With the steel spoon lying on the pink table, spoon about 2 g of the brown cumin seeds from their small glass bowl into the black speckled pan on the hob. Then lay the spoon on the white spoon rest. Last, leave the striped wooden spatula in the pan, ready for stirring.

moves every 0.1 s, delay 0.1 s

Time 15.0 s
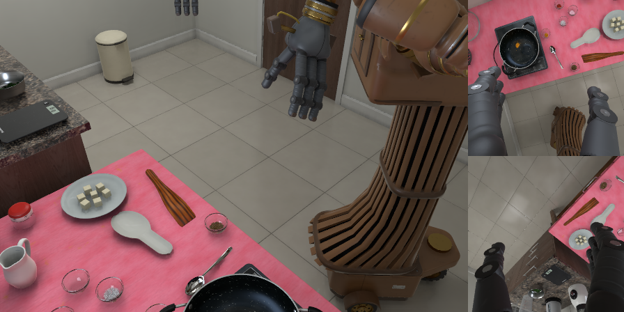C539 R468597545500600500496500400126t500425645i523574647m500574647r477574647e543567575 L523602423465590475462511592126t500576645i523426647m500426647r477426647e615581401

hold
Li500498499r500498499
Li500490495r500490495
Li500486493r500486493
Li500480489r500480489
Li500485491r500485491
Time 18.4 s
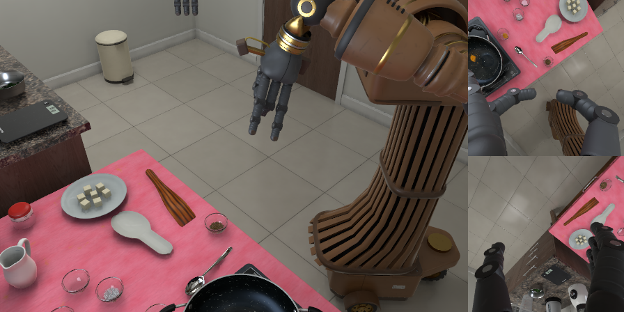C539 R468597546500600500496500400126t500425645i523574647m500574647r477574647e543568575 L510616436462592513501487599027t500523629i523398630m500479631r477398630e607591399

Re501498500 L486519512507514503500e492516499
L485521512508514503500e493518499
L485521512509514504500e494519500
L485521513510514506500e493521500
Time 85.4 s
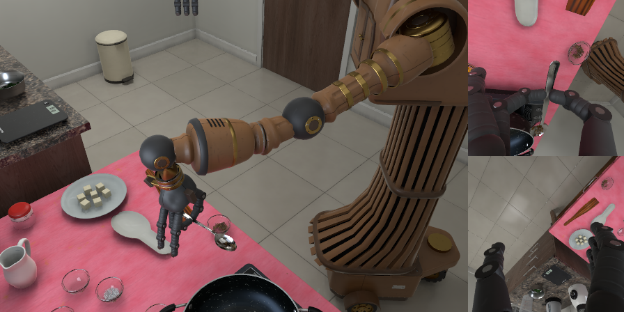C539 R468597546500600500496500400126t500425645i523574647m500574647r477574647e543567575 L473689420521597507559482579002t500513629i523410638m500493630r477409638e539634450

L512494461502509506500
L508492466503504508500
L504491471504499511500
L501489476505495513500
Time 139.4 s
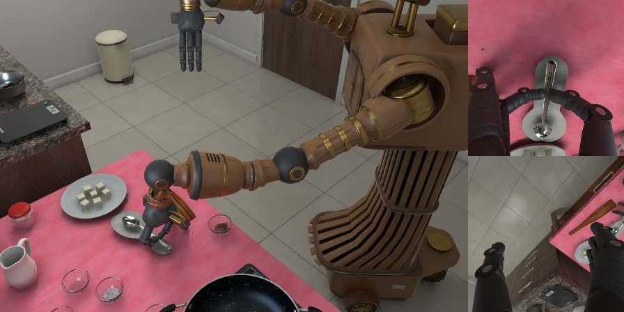C539 R468639546500600500496500400126t500425645i523574647m500574647r477574647e544608575 L445724437486599497441490420004t500513629i523414642m500492631r477418643e536677460

R501499500
hold
hold
R500500499 L500500499
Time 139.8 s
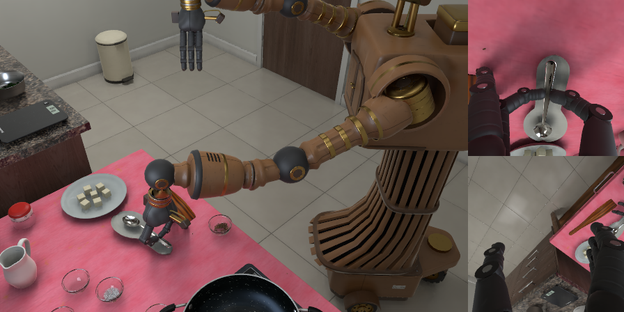C539 R468638546500600500496500400126t500425645i523574647m500574647r477574647e544609575 L445724437486599497441490420004t500513629i523414642m500492631r477418643e536677460

hold
hold
hold
hold
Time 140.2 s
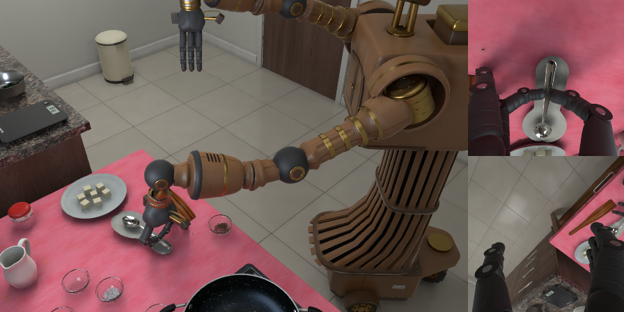C539 R468638545500600500496500400126t500425645i523574647m500574647r477574647e543610575 L445724437486599497441490420004t500513629i523414642m500492631r477418643e536677460

hold
Lm500506496
hold
hold
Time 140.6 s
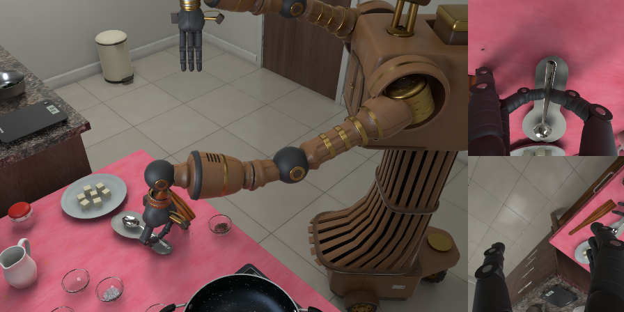C539 R468638545500600500496500400126t500425645i523574647m500574647r477574647e543610575 L445724437486599497441490420004t500514629i523414642m500492631r477418643e536677460

hold
hold
hold
hold
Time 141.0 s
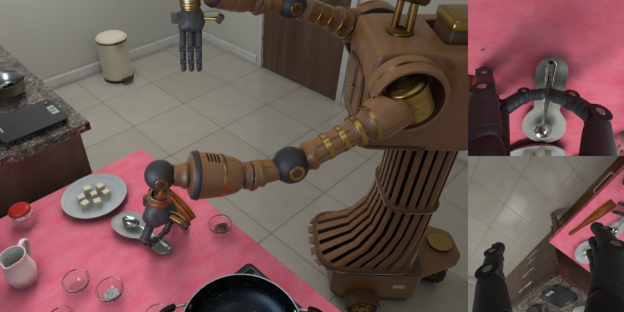C539 R468638545500600500496500400126t500425645i523574647m500574647r477574647e543610575 L445724437486599497441490420004t500514629i523414642m500492631r477418643e536677460

hold
hold
hold
hold
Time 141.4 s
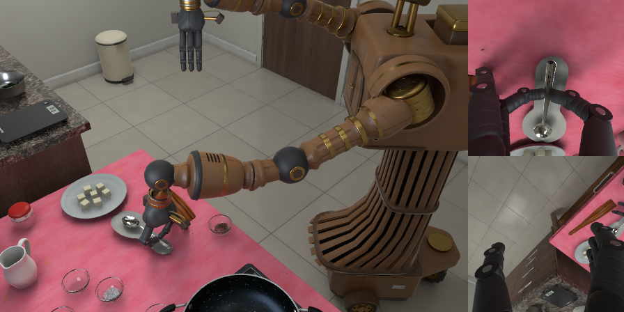C539 R468638545500600500496500400126t500425645i523574647m500574647r477574647e543610575 L445724437486599497441490420004t500514629i523414642m500492631r477418643e536677460

hold
hold
hold
Lt500497499
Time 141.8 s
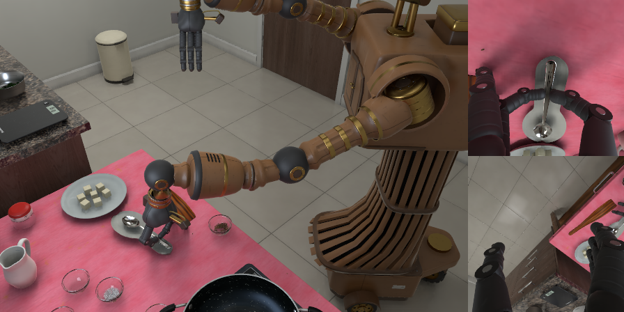C539 R468638545500600500496500400126t500425645i523574647m500574647r477574647e543610575 L445724437486599497441490420004t500514629i523414642m500492631r477418643e536677460

hold
hold
hold
hold
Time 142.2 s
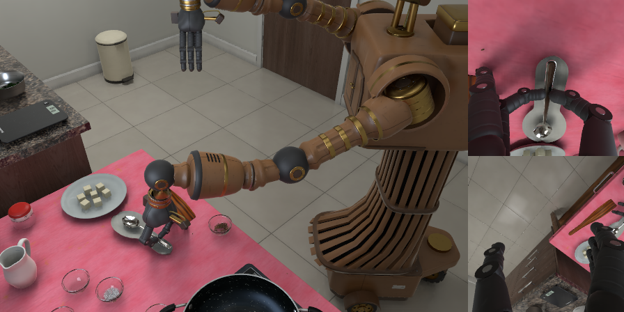C539 R468638545500600500496500400126t500425645i523574647m500574647r477574647e543610575 L445724437486599497441490420004t500514629i523414642m500492631r477418643e536677460

hold
hold
hold
hold
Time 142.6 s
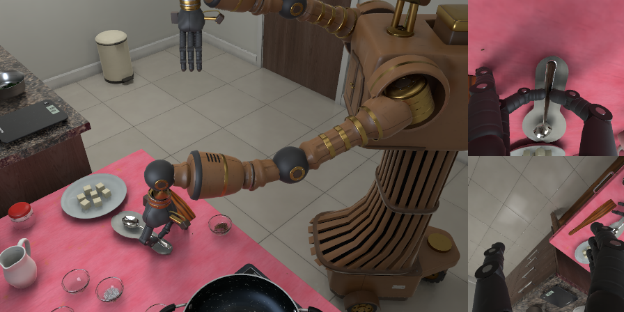C539 R468638545500600500496500400126t500425645i523574647m500574647r477574647e543610575 L445724437486599497441490420004t500514629i523414642m500492631r477418643e536677460

hold
hold
hold
hold
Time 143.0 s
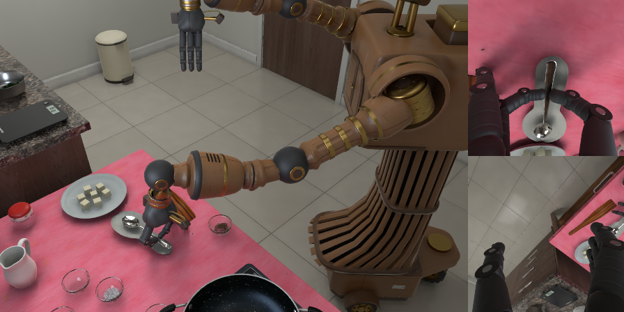C539 R468638545500600500496500400126t500425645i523574647m500574647r477574647e543610575 L445724437486599497441490420004t500514629i523414642m500492631r477418643e536677460

hold
hold
hold
R501499501
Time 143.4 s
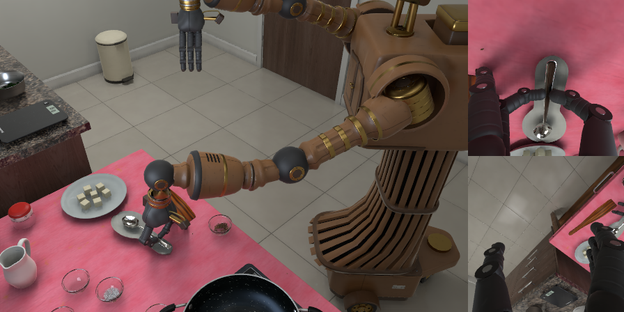C539 R468639545500600500496500400126t500425645i523574647m500574647r477574647e543610575 L445724437486599497441490420004t500514630i523413641m500492631r477418643e536677460

L501499501500500500500
R500500500
R500501501
R500500501 L499499501
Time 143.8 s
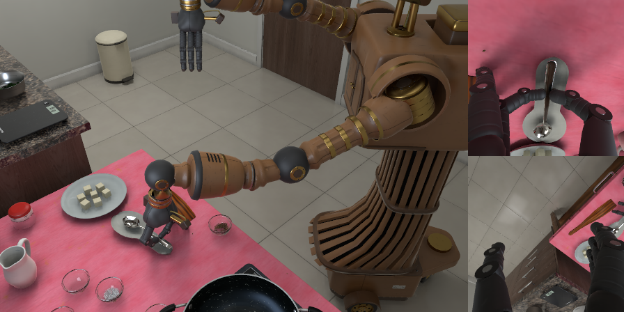C539 R468639545500600500496500400126t500425645i523574647m500574647r477574647e543609575 L445724437487599497441490420004t500514630i523414642m500492631r477418643e536677460

hold
hold
L500500500
hold
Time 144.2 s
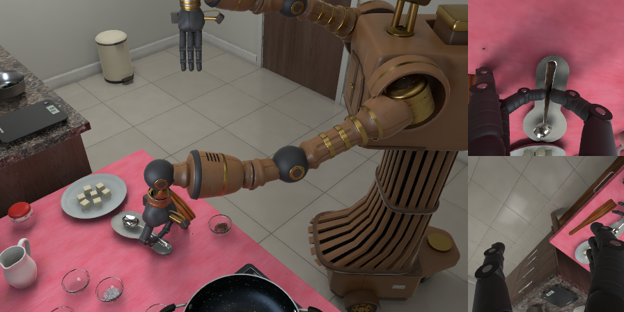C539 R468638546500600500496500400126t500425645i523574647m500574647r477574647e543609575 L445724437486599497441490420004t500514630i523414642m500492631r477418643e535677460

L501499499
hold
hold
hold
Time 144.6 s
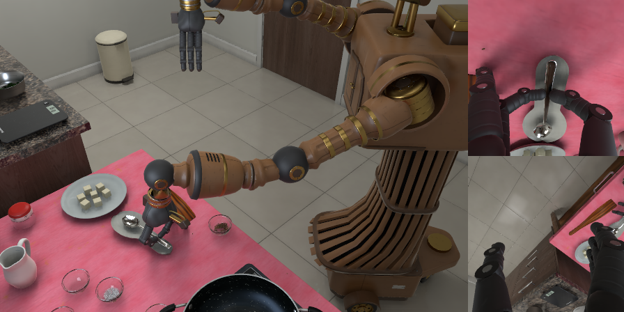C539 R468638546500600500496500400126t500425645i523574647m500574647r477574647e543609575 L445724437486599497441490420004t500514630i523414642m500492631r477418643e536677460

hold
hold
hold
hold
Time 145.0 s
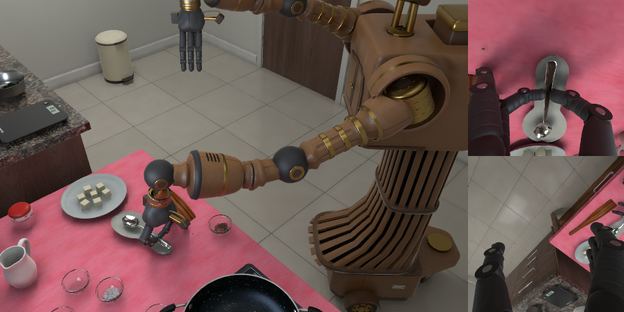C539 R468638546500600500496500400126t500425645i523574647m500574647r477574647e543609575 L445724437486599497441490420004t500514630i523414642m500492631r477418643e536677460

hold
hold
hold
hold
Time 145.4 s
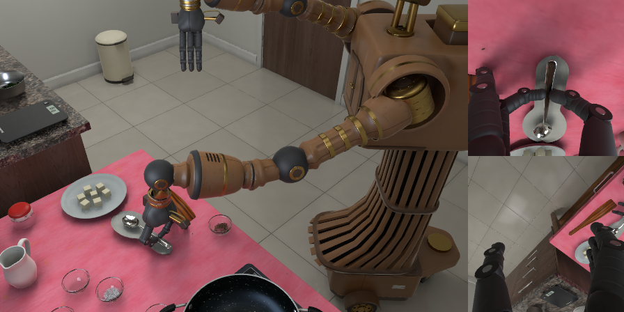C539 R468638546500600500496500400126t500425645i523574647m500574647r477574647e543609575 L445724437486599497441490420004t500514630i523414642m500492631r477418643e536677460

hold
hold
hold
R501499500 L501499500
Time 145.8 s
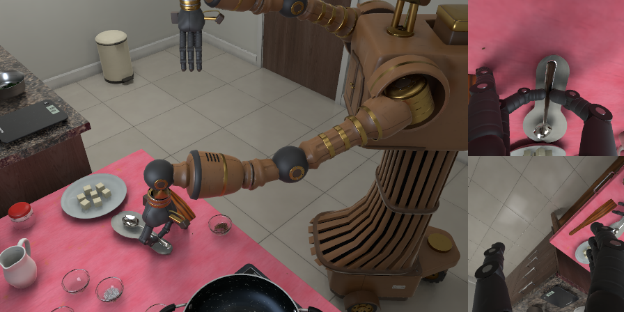C539 R468638546500600500496500400126t500425645i523574647m500574647r477574647e544609575 L445724437486599497441490420004t500514630i523414642m500492631r477418643e536677460

R500500499 L500500499
hold
hold
hold
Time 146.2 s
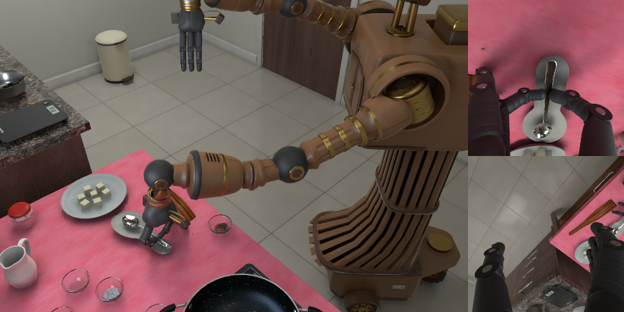C539 R468639546500600500496500400126t500425645i523574647m500574647r477574647e544609575 L445724437487599497441490420004t500514630i523414642m500492631r477418643e536677460

Lt500498499i500497498m500504498
Lt500499500i500499499m500501500
R500499501 Lt500501500i500499500m500499500
Lt500503500m500497500
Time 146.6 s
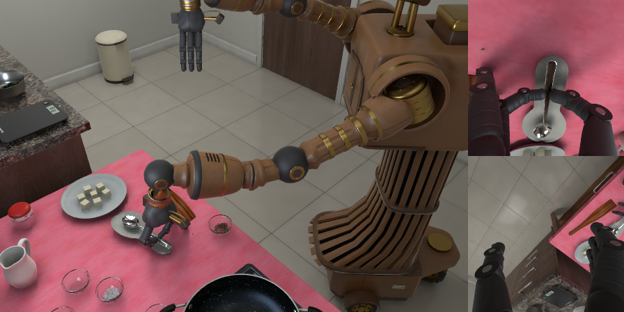C539 R468638546500600500496500400126t500425645i523574647m500574647r477574647e543609575 L445724437486599497442490420004t500514630i523415642m500492631r477418643e536677460

Lt500504500m500496500
Lt500506500i500497498m500492500r500497499
Lt500512500i500491494m500485500r500490494
Lt500516500i500490493m500482500r500485491
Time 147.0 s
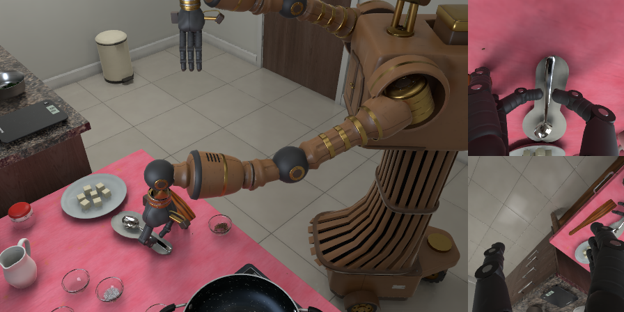C539 R468638546500600500496500400126t500425645i523574647m500574647r477574647e543609575 L445724437486599497441490420018t500520630i523411640m500484631r477414641e536677460

Lt500512500i500489491r500486490
Li500492493r500490493
Li500496497r500494495
Li500494495
